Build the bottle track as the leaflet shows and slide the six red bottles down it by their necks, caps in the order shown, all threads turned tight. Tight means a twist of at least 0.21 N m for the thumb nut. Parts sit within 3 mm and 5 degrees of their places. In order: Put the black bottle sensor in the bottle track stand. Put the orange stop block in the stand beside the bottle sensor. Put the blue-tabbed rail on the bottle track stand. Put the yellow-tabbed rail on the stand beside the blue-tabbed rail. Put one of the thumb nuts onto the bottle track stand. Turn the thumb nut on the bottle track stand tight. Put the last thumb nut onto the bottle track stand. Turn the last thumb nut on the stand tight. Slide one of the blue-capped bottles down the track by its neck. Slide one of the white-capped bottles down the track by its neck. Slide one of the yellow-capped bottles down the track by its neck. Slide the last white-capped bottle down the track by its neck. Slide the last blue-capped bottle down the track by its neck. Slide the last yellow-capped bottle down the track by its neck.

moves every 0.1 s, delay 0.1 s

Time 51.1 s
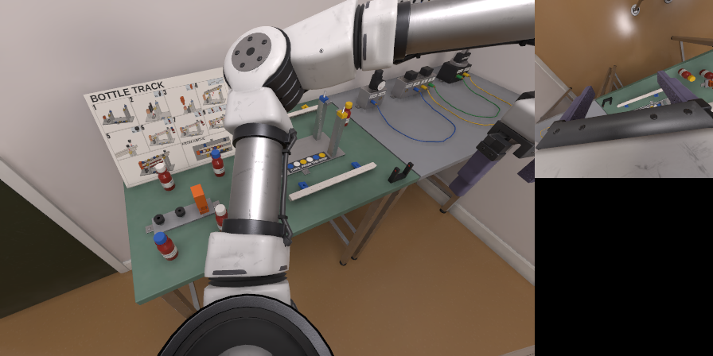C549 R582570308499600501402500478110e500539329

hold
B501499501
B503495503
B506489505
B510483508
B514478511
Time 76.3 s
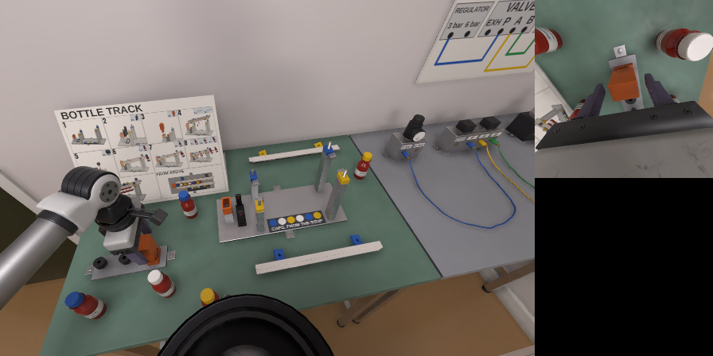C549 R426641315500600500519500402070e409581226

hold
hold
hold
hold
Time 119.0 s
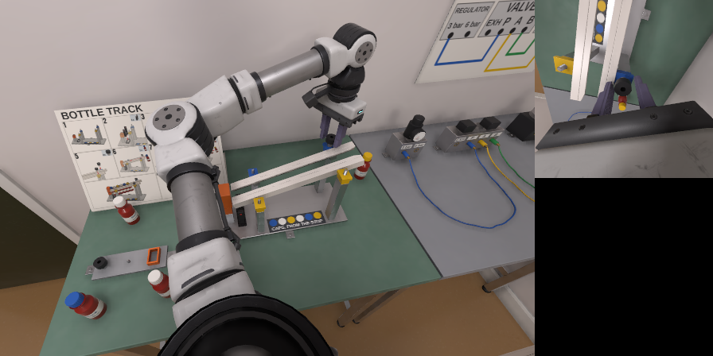C549 R541605373500600500437500578036e464566331

R500500500500476500500
R500500500500452500500
R500500500500440500500
R500500500499440500500
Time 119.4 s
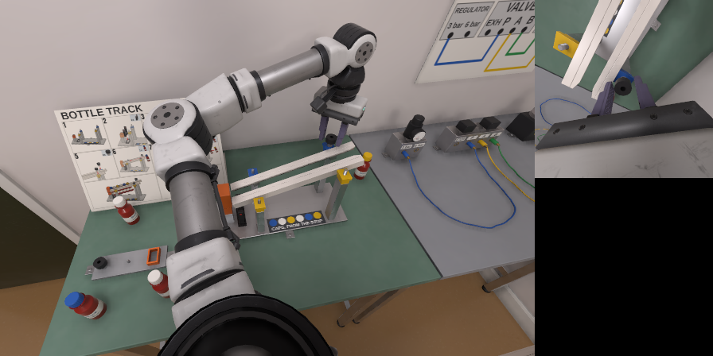C549 R541605373500600500411500545036e464565331

R500500500499440500500
R500500500499440500500
R500500500499440500500
R500499500500440500500
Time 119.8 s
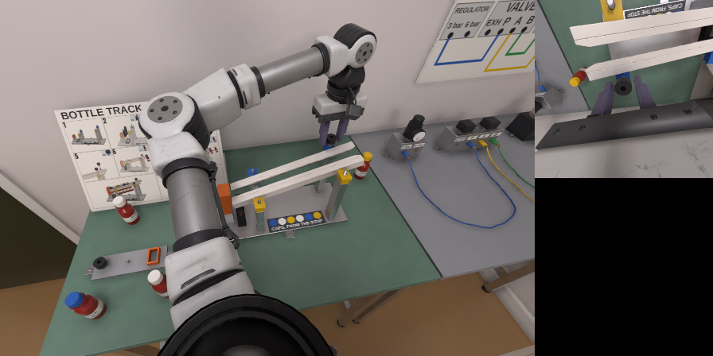C549 R541605373500600500408500462036e464562330

R500500500500440500500
R500500500499440500500
R500500500499440500500
R500500500499440500500
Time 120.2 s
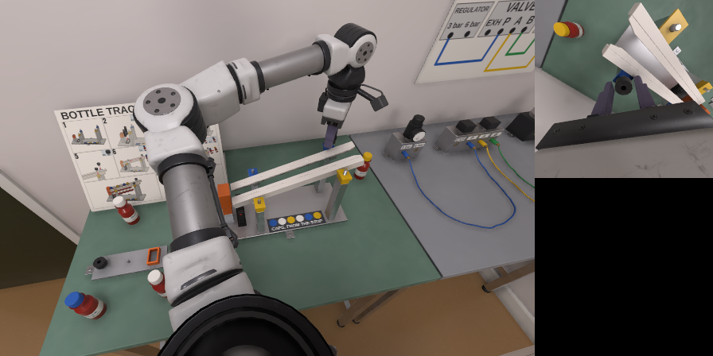C549 R541605374500600500468500405036e464557329

R500500500500440500500
R500499500500439500500
R500500500499440500500
R500500500499440500500
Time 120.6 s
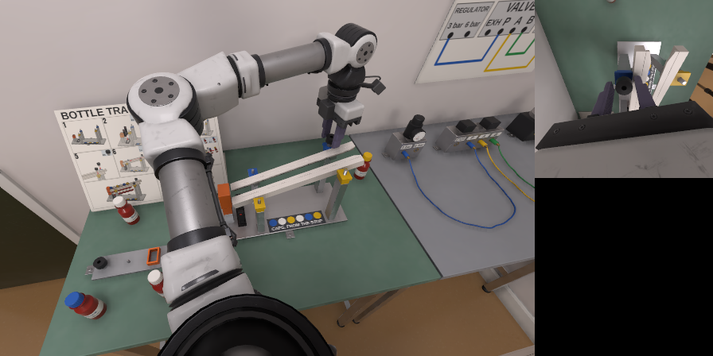C549 R541605373500600500560500420036e464551327

R500500500500440500500
R501499500500440500500
R500500500499440500500e500500500
R500500500499440500500e500505502
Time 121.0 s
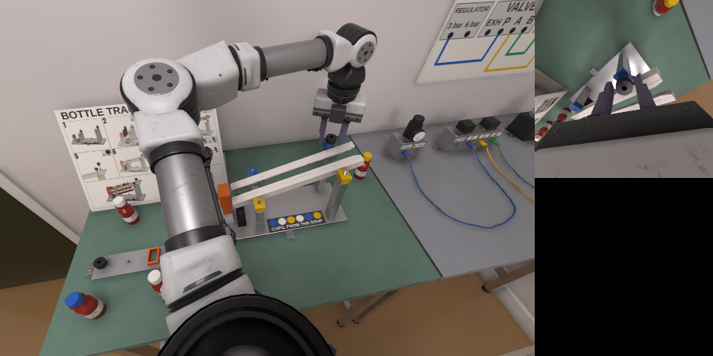C549 R541605374500600500600500493036e464547326

R500501500499440500500
R500500500500444501479e500503501
R500499500500463500500
R500500500500485500500
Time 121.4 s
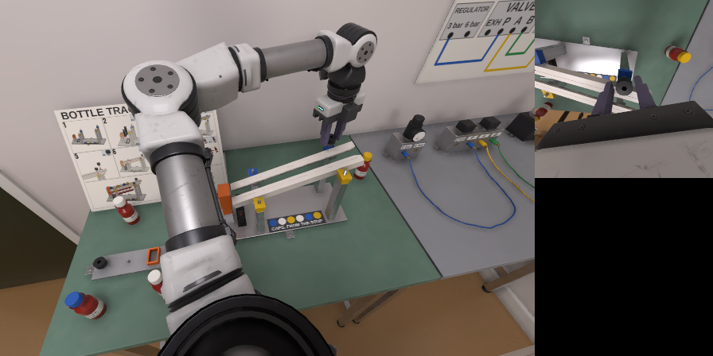C549 R541605373500600500581500558036e464548327

hold
hold
hold
R500500500500504500500
R500500500500524500500
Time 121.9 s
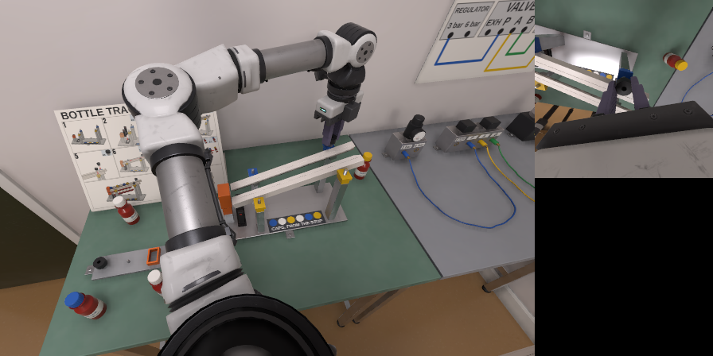C549 R541605374500600500578500563025e464549327

R500500500500546500500
R500500500500557500500
R500500499501559500500
R499500499501560500500
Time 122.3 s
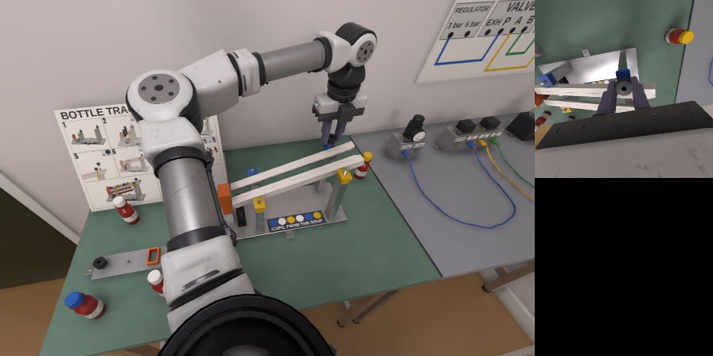C549 R541605374500600500599500515025e464552328

R499500499501561500500
R499500500501560500500
R499500500501560500500
R499500500501560499500
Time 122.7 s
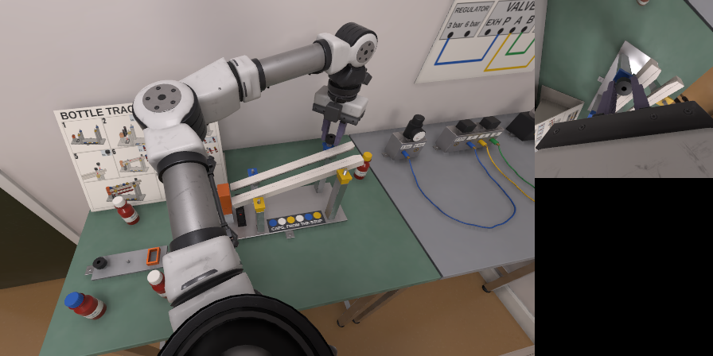C549 R541605373500600500576500435025e464556329

R499500500501560499500
R498500500501560500500
R498500500501560500500e499511502
R498500500501560500500
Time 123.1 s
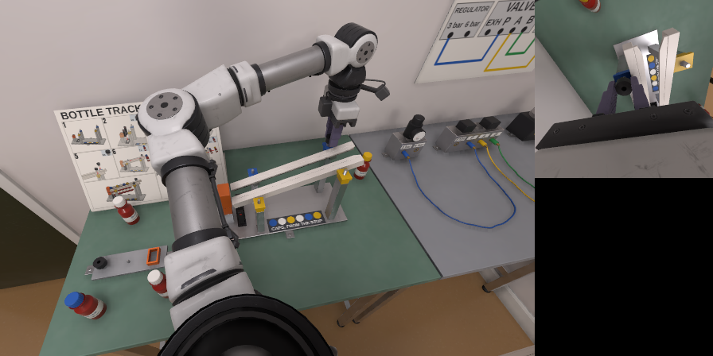C549 R541605373500600500490500400025e464561330

R498500501501560500500
R498500501501560500500e498495498
R499500501501560499500
R499500501501560499500
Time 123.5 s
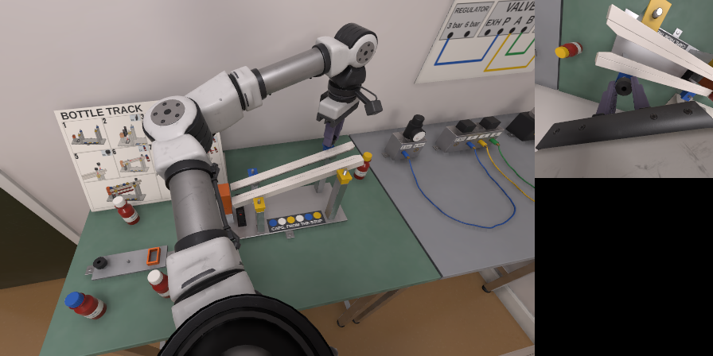C549 R541605373500600499425499434025e464563331

R499500501501560499500
R499500501501560499500
R499500501501560499500e498494498
R499500501501560499500
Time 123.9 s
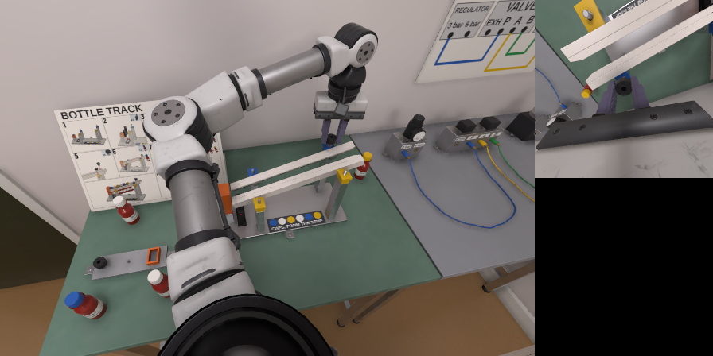C549 R541605373499600499403499524025e464563331

R499500501501556499511e498497499
R500500501501536499500
R500500501501515499500
hold
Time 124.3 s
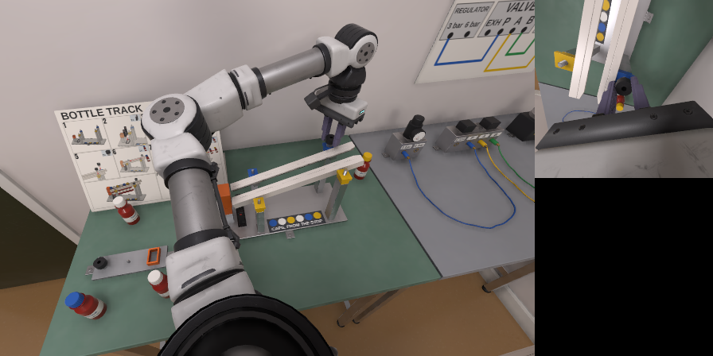C549 R541605373499600500435500576025e464562330

hold
hold
hold
hold
R500500500499476500500
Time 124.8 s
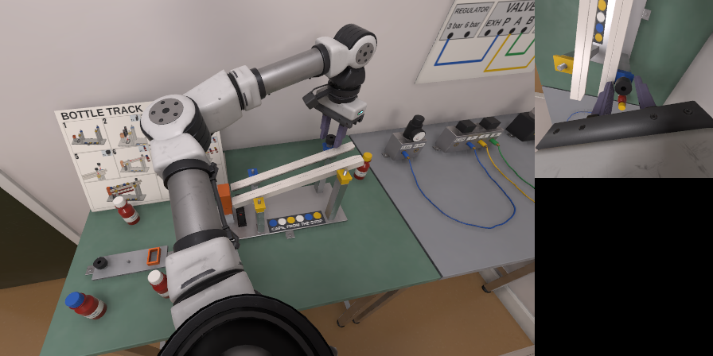C549 R541605373500600500437500577036e464563330

R500500500499453500500
R500500500500441500500
R500500500500441500500
R500500500499441500500
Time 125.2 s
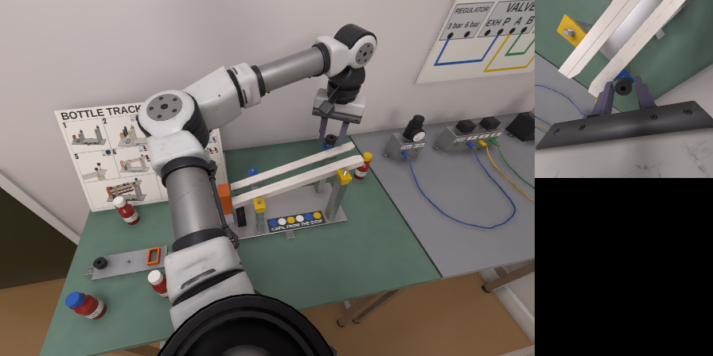C549 R541605373500600500403500525036e464561330

R500500500499440500500
R500499500500440500500
R500500500500441500500
R499500500499441500500
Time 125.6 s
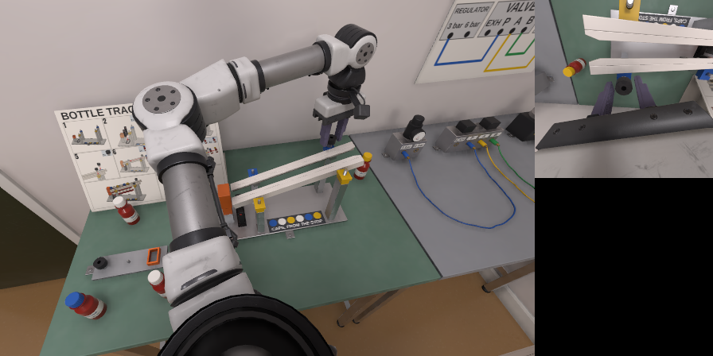C549 R541605373500600500417500444036e464557329

R500500501499441500500
R500500500499440500500
R501499500500440500500
R500500499500441500500
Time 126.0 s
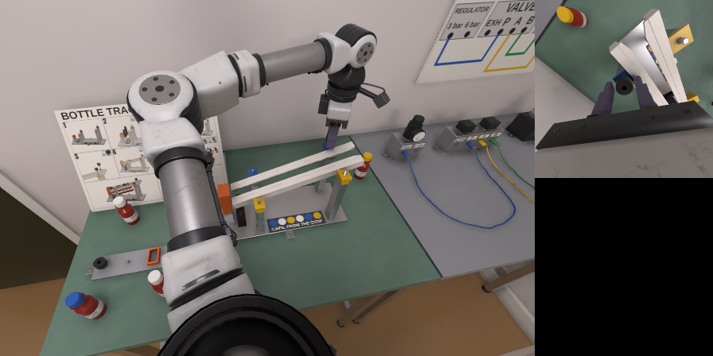C549 R541605373500600500487500401036e464552328

R500500500500441500500e501491497
R500500500499441500500e500501500
R500500501499441500500
R500500500500441500500e500500500
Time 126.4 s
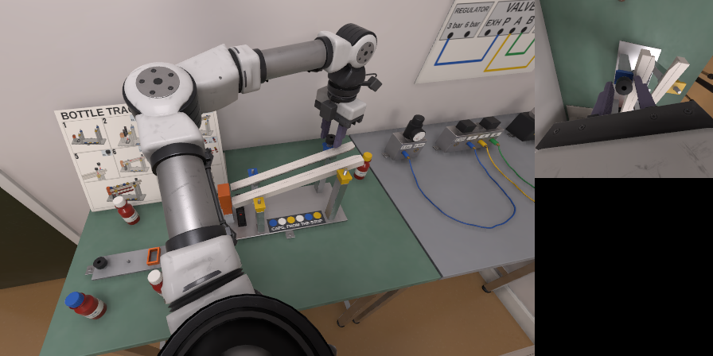C549 R541605373500600500565500424036e464549327

R500499500500440500500e499501500
R500500499500440500500
R499500500499441500500e500500500
R500500500499441500500e500503501
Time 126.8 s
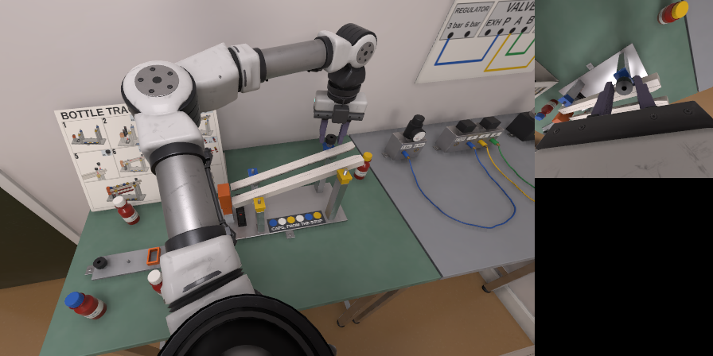C549 R541605373500600500600500499036e464548326

R500500501499440500500
R500500500500440501500e500500500
R500500500500441500500e500502501
R501501500499441500500
